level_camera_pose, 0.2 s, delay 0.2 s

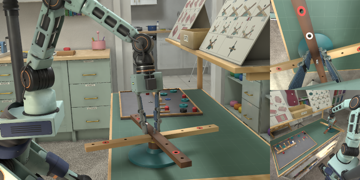R 40 367 1031, 6 99 -16, 95 -1 30, 31. Base. Camera 1204, -1 22 97, 100 4 0
R510592508506599484595499530031 B500500500

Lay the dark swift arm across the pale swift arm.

R510593508506598484595499530018
